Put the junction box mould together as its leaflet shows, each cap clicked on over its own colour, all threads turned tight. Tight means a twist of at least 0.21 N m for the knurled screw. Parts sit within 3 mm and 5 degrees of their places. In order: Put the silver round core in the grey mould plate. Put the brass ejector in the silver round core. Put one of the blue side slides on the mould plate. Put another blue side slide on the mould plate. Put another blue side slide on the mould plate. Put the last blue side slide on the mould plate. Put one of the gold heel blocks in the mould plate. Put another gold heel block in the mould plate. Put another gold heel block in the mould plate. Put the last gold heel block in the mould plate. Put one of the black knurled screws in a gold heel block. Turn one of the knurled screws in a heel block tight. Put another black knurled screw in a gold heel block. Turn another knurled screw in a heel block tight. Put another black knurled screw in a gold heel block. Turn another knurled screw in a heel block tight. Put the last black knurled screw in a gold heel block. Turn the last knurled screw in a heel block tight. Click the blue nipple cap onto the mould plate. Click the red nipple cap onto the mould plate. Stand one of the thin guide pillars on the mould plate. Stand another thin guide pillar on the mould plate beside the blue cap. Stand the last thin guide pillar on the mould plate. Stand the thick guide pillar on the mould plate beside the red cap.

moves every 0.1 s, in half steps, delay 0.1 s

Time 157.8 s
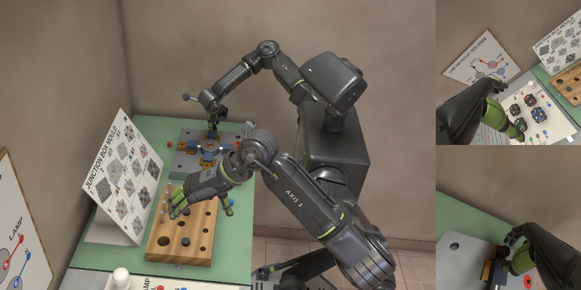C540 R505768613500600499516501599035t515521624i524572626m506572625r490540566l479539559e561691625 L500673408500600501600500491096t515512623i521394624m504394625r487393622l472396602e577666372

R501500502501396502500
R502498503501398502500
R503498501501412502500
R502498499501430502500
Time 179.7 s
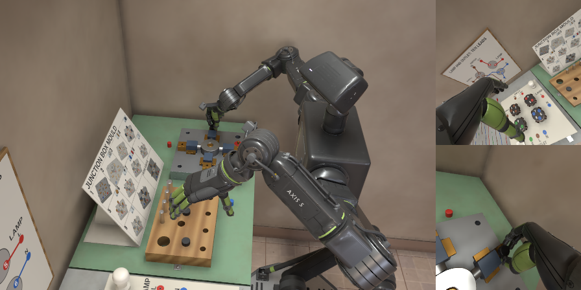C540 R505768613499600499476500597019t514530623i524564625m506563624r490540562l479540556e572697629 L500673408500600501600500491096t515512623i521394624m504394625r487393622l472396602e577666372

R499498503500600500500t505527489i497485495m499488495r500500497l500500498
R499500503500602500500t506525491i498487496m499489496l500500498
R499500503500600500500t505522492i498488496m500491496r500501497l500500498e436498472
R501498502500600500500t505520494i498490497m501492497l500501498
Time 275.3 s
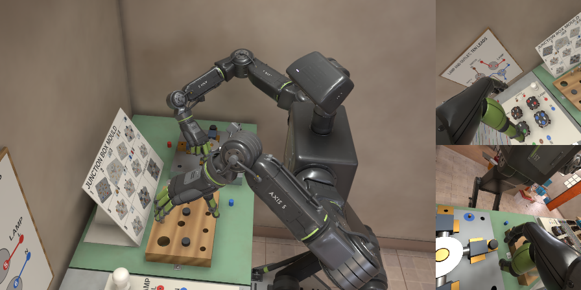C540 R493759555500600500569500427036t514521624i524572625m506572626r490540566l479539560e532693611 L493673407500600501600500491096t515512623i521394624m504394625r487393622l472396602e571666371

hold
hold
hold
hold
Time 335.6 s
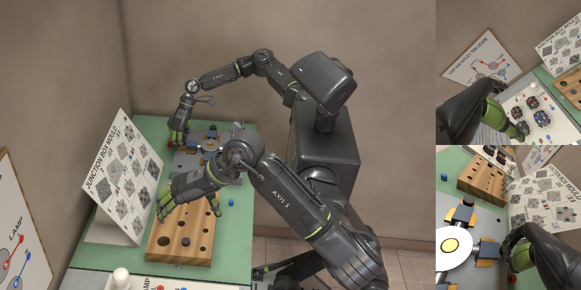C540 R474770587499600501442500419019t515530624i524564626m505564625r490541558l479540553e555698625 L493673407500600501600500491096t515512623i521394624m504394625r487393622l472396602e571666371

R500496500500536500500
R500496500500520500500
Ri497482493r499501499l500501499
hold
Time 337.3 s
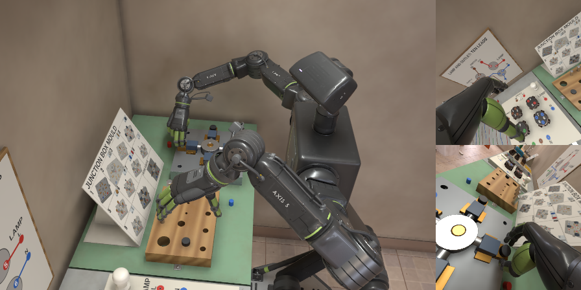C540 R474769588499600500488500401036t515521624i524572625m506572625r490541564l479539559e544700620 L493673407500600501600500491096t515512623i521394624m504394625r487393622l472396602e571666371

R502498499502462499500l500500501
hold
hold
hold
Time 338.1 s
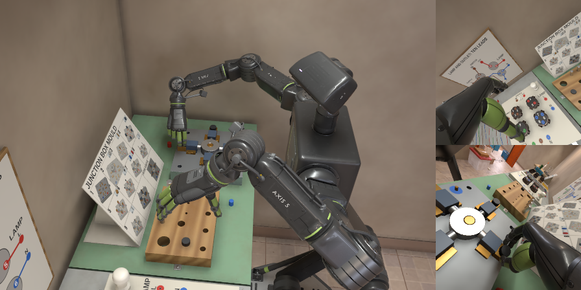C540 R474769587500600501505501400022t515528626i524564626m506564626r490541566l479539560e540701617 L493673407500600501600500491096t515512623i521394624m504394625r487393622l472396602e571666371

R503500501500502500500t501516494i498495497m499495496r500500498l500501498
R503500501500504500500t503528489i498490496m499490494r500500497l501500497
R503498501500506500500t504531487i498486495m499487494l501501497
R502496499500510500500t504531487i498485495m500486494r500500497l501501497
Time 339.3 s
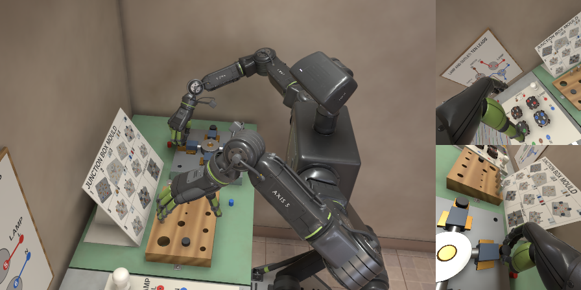C540 R474770588500600500435500424019t515530624i524565625m506565625r490541557l478541552e556698626 L493673407500600501600500491096t515512623i521394624m504394625r487393622l472396602e571666371

R500496500500520500500
hold
Rr500501499
hold
Rt503523492i498488497m499489496
Rt501508498i499496499m500496499
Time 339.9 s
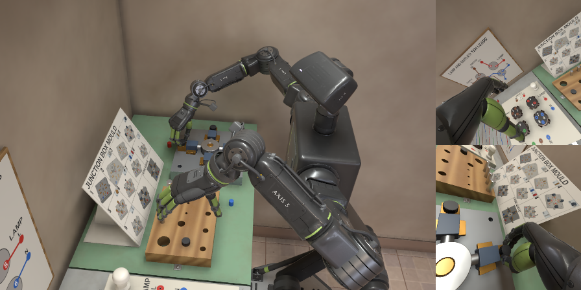C540 R474769587500600500429500429020t515530624i524565625m506565625r490543556l478542550e557697626 L493673407500600501600500491096t515512623i521394624m504394625r487393622l472396602e571666371

R500498500500498500500t500499500i500501500m500501500r500499501
R500498500500496500500t500497500i500503500m500503500
R503498501500492500500t500496500i500505500m500505500
R503498501500486500500t500492500i500508500m500507500r500499504l501498502
R503500501500478500500t501491500i500504500m500504500l501498505
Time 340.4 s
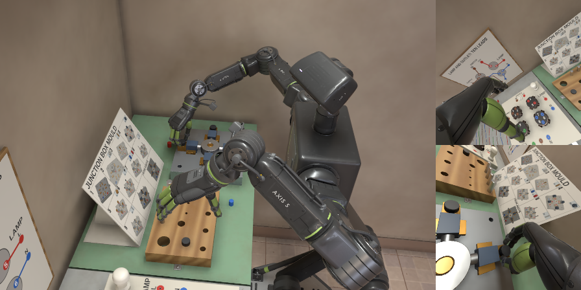C540 R474769587499600500432500426028t514526624i524569625m506569625r490542557l478542551e556697626 L493673407500600501600500491096t515512623i521394624m504394625r487393622l472396602e571666371

R503500501502464499500t501494500m500502500r500499507l500499504
R502498499500450500500t500499500l500499506e464506486
R501498497500440500500r500500504
R502498499500434500500t500502500l501499503
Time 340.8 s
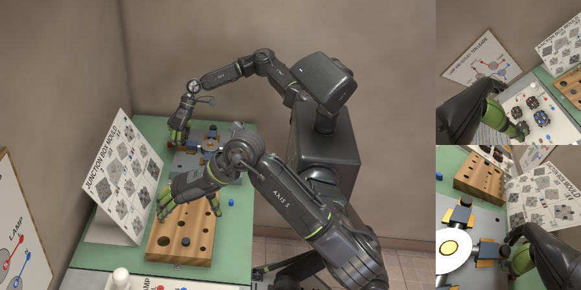C540 R474769588500600500457500410037t515520624i524572625m506572625r490540564l478539557e550699623 L493673407500600501600500491096t515512623i521394624m504394625r487393622l472396602e571666371

R502498499500432500500r500500501
R502496499500438500500r500500501l500500501
R502498499500460500500
hold
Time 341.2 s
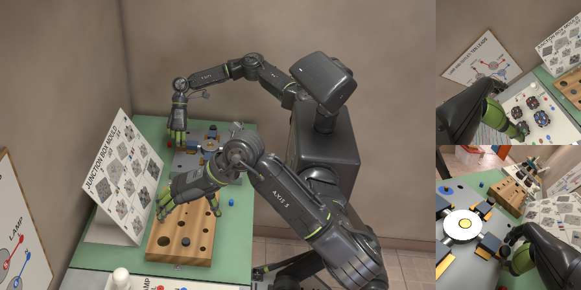C540 R474769587500600500499500400036t515521624i524572625m506572625r490540566l479539559e541701618 L493673407500600501600500491096t515512623i521394624m504394625r487393622l472396602e571666371

hold
hold
Rt500511500i500489500m500488500
hold
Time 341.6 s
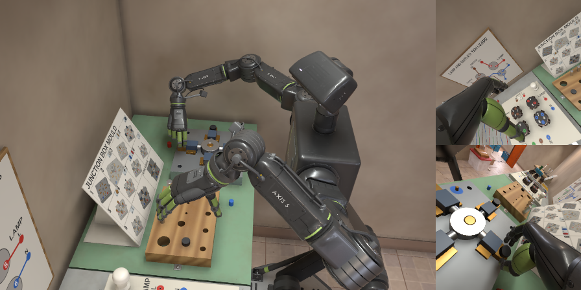C540 R474770587500600500505500400035t515522624i524572625m506572625r490540566l479539560e540701617 L493673407500600501600500491096t515512623i521394624m504394625r487393622l472396602e571666371

Rt500511500i499489500m500489500
R501498502500502500500t500501500i499499500m500498499
Rt501513496i499495498m500494497r500500499l500500499
R501500502501504502500t502525491i498489496m499488494r500500497l501500497
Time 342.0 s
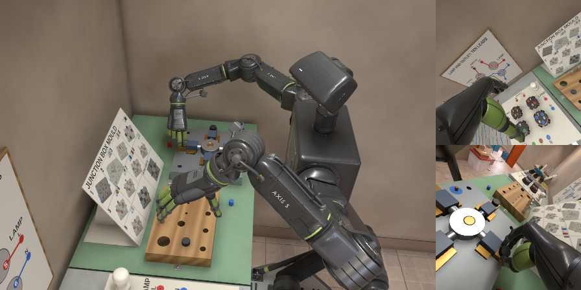C540 R474769587500600500504500400022t515527625i524564626m506564626r490540566l479539560e540701617 L493673407500600501600500491096t515512623i521394624m504394625r487393622l472396602e571666371

R501498502501506502500t503528489i498486495m499486493
R503498501500510500500t502522492i498489496m499488495r500500497l501501497
R502498499500528500500t502521493r500500497
R501498502500546500500l500500498
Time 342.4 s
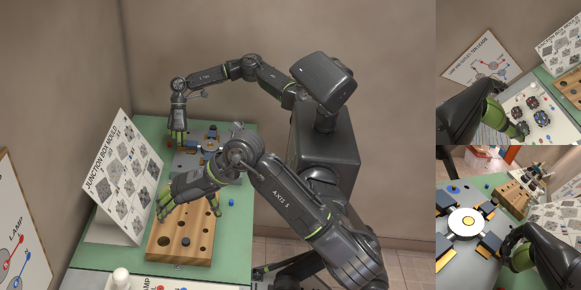C540 R474770587500600501500501400019t515529624i524564625m506564625r490540563l479539556e541701618 L493673407500600501600500491096t515512623i521394624m504394625r487393622l472396602e571666371

R501498502500556500500m500489495r500500497l500500498
R501498502500560500500t502523492i498488496m500488495l500500498
R501498502499564503500t503526490i498487496m500486494r500501497l500501498e547482522 Le498500501
R501498502499562503500t503523492i498489497m500488495l500501498
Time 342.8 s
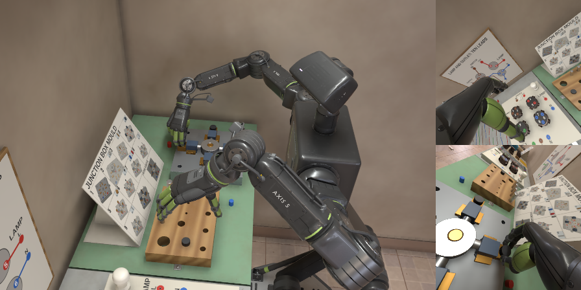C540 R474770587500600501457501410020t514529624i524563625m506564625r490540559l479540553e552698624 L493673407500600501600500491096t515512623i521394624m504394625r487393622l472396602e571666371

R501498502498550501500t504526490i498487496m499486494r499501498
R501498502500536500500t505529489i497486495m499484493l500501499
R501498502500520500500t506530487m499483492r500501499l500501499
Rt507530488i497486495
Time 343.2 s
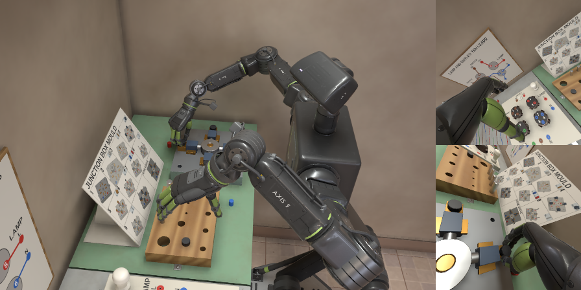C540 R474770587500600500430500428019t512529624i524563625m506565626r490541557l478541552e557696626 L494673407500600501600500491096t515512623i521394624m504394625r487393622l472396602e571666371

Rt509530488r500501499
Rr499501499
Rt507523492i498489496m499487494r500501499
Rt502508498i499496499m500495498r501500500
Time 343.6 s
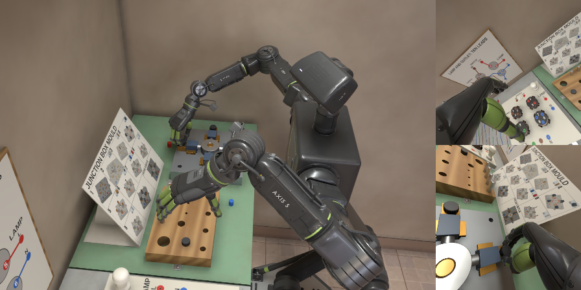C540 R474770587500600500429500429019t512529624i524563625m507565626r490543556l478542551e557696626 L493673407500600501600500491096t515512623i521394624m504394625r487393622l472396602e571666371

R499498503502498499500t500499500i500501500m500501500r500499501
R499498503502496499500t500497500i500503500m500503500
R500498504500492500500t500495500i500505500m500505500
R501498502500486500500t501492500i499508500m500507500r500498503l500498504
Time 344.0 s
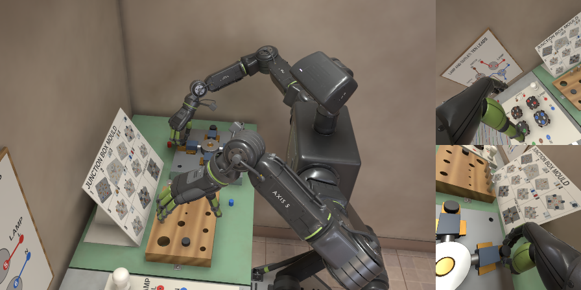C540 R474769587500600500431500427026t512526624i525567625m507568626r490542557l478542551e556696626 L493673407500600501600500491096t515512623i521394624m504394625r487393622l472396602e571666371

R503498501500478500500t502495500i499508500m500505500r500499506l500499503
R503500498500464500500t503498500i499504500m499502500l501498506
R502498499500450500500r500500503
R502498499500438500500i500499500r500500502l501499504
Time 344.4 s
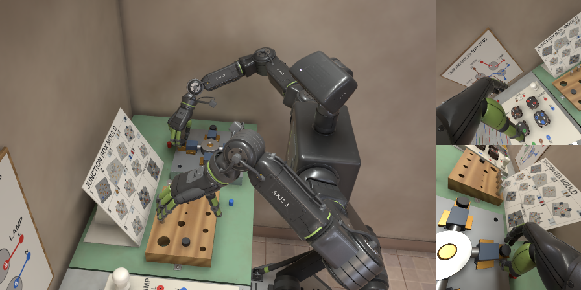C540 R474770588500600501452500412037t514521624i523573625m506573626r490540563l479539557e552698624 L493673407500600501600500491096t515512623i521394624m504394625r487393622l472396602e571666371

R501498497500432500500r500500502l500500502
R501498497500432500500r500500502
R502498499500438500500r500500502l500500501
R503496501500462500500
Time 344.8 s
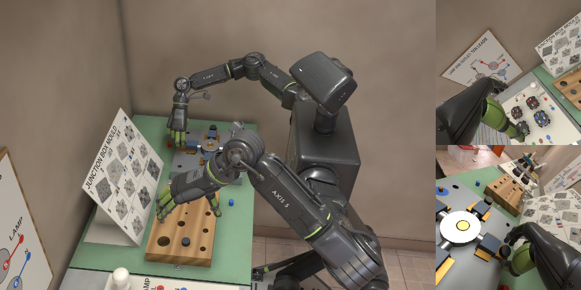C540 R474770587500600500494500400036t515521624i524573625m506573626r490540565l479539559e544700620 L493673407500600501600500491096t515512623i521394624m504394625r487393622l472396602e571666371

R503498501
hold
hold
Rt500505500i500494500m500493499
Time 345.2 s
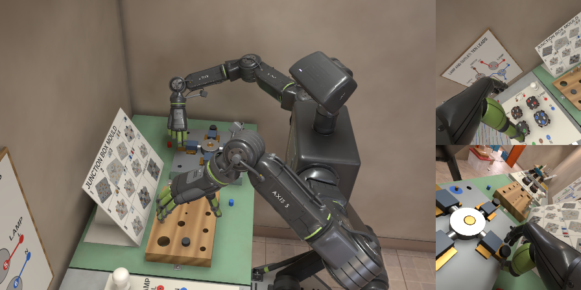C540 R474769587500600500505500400036t515521624i524573625m506573626r490540566l479539560e540701617 L493673407500600501600500491096t515512623i521394624m504394625r487393622l472396602e571666371

R500498500t500511500i500488500m500487499
Rt500511500i500488500m500488500
Rt500509500i500494500m500499500
R503498501501502502500t501510497i499495498m500496497r500500499l500500499
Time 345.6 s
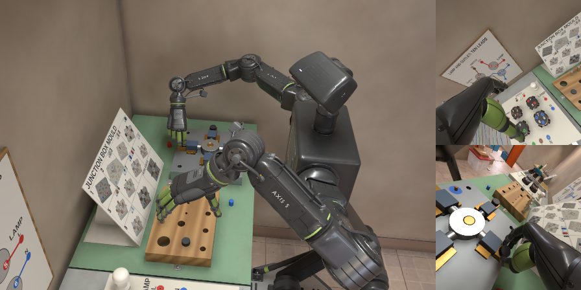C540 R474769587500600500504500400022t515527625i524564626m506564626r490540566l479539560e540701617 L493673407500600501600500491096t515512623i521394624m504394625r487393622l472396602e571666371

Rt502522492i498490496m500490495r500500497l500500497
R503500501500506500500t503526490i498487495m499487494l501500497
R503498501500512500500t503520493i498489496m499490496r500500497
R503498501500528500500r500500497l501501498
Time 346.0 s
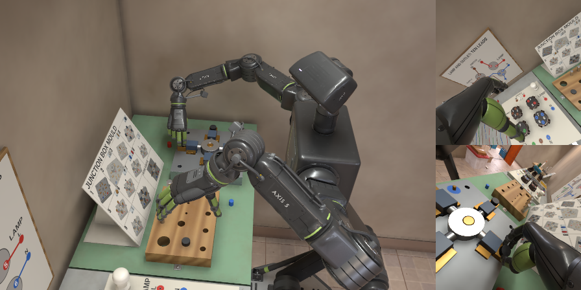C540 R474770588499600501499501400020t514529624i524564625m505564625r490540563l479539557e541701618 L493673407500600501600500491096t515512623i521394624m504394625r487393622l472396602e571666371

R502498499500544500500t504521492i498489496m500489496l501501498
R501498502500556500500t505525491i498487496m500488495r500500497l500500498e542486522
R501498502500562500500t508528489i497487495m500486494l500500498
R499498503498564501500t509529488i497486495m500485493r500501497l500500498
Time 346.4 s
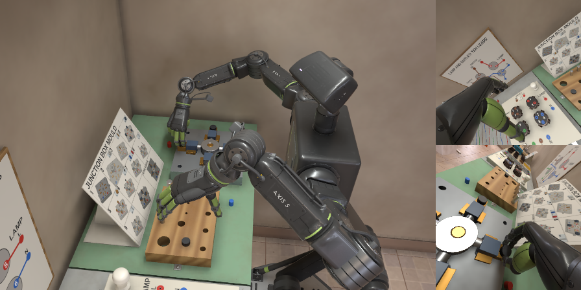C540 R474770587500600501468501405019t510530623i525562625m506565625r490540560l479540554e547699622 L494673407500600501600500491096t515512623i521394624m504394625r487393622l472396602e571666371

R499498503499562503500t511529488i497487495l500501498
R499496503501552502500
R499496503501538502500t514528489m498483493r499501498l500501499
R497496504500520500500
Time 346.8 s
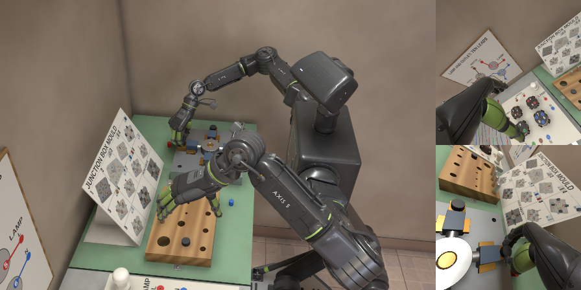C540 R474770587500600500434500425018t507531623i525561624m508566625r490541557l479541552e556697625 L494673407500600501600500491096t515512623i521394624m504394625r487393622l472396602e571666371

R497496504500508500500t517528489r500501499l500501499
hold
R499496503501502502500t519528488i496487495r500501499
hold
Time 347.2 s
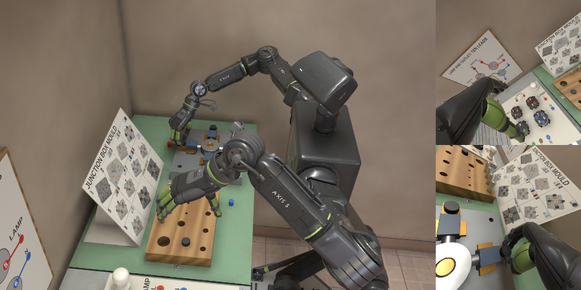C540 R474770587500600500430500429017t508531623i525562625m506564625r490542556l478542551e557696626 L493673407500600501600500491096t515512623i521394624m504394625r487393622l472396602e571666371

Rt514522493i497490497m500488495
Rt505508499i499496499m500496499
R499496503502500499500t499499500i500501500m500501500r500499500
R502498503502498499500t499497500i500503500m500503500
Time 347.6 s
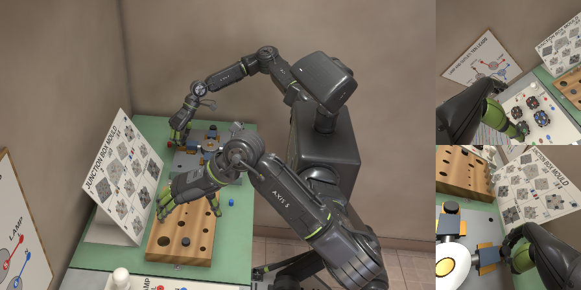C540 R474769587500600500430500429020t507529623i525563625m506565625r490542556l478542551e556696626 L493673407500600501600500491096t515512623i521394624m504394625r487393622l472396602e571666371

R502498503500494500500t500496500i500504500m500505500
R501498502500486500500t504492500i500508500m500508500r500499502l500498504
R502498499500478500500t506494501i499508500m500505500r500499506l500499503
R502500499500464500500t506496501i498505500m500502500r500499505l501498506
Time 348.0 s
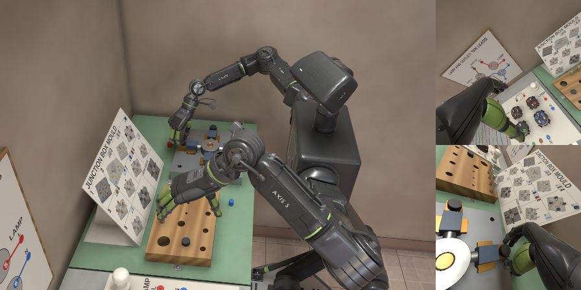C540 R474769588500600501435500424033t509523623i525570625m506572625r490541557l478540553e556697626 L493673407500600501600500491096t515512623i521394624m504394625r487393622l472396602e571666371

R502500499500450500500i499501500r500501505l501499504
R502498499500438500500r500500505l500500503
R502496499500432500500t501500500i500499500l500500502
R502498499500432500500
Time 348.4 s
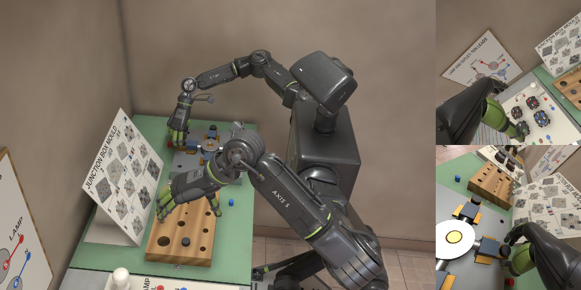C540 R474770588500600501469500405037t514521624i524573625m506572625r490541564l478540558e550699623 L493673407500600501600500491096t515512623i521394624m504394625r487393622l472396602e571666371

R502498499500438500500
R502498499500462500500l500500501
hold
hold
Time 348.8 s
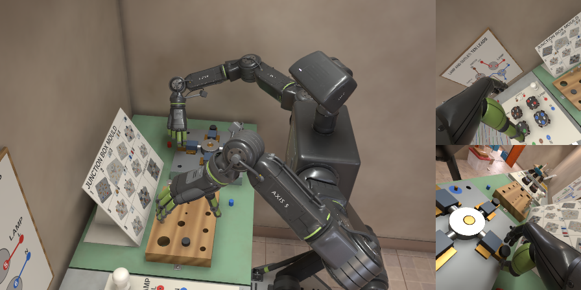C540 R474769587500600500505500400036t514521624i524572625m506572625r490540566l478539559e540701617 L493673407500600501600500491096t515512623i521394624m504394625r487393622l472396602e571666371

Rt501506500i500495500m500494500
Rt501512500i500489500m500488500
Rt500511500i500489500m500488500
Rt500509500i500495500m500498500
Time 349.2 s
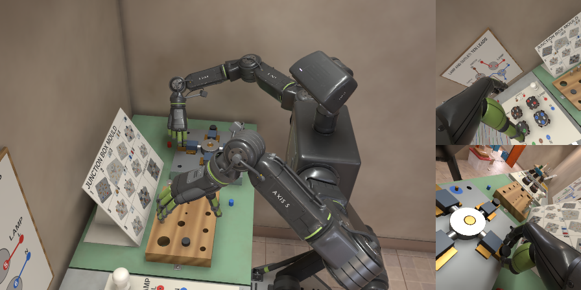C540 R474769587500600500505500400022t515528625i524565626m506565626r490540566l478539559e540701617 L493673407500600501600500491096t515512623i521394624m504394625r487393622l472396602e571666371

R501498502500502500500t500506498i499498499m500497498
R501500502500504500500t501519493i498493497m500491495r500500498l501500498
R502500499500506500500t503529488i498486495m499485493r500500497e502492503
R502498499501510502500t503531487i498484494m499484492l501501497
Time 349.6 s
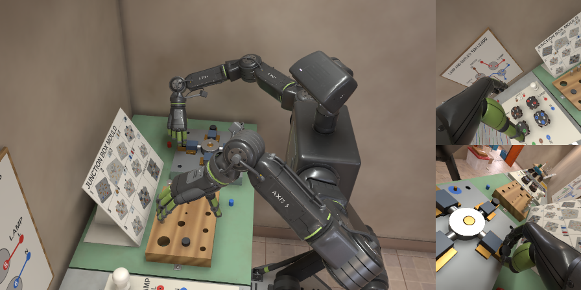C540 R474770588500600500502500400020t515529624i524564625m506564625r490540564l479539558e540701618 L493673407500600501600500491096t515512623i521394624m504394625r487393622l472396602e571666371

R502498499501526502500m499483493r500500497
R502498499500546500500i497485495r500500497l500500498
R500498500500558500500t505531487r500500497l500500498
R498498501500562500500t508531488r500500497l500500498
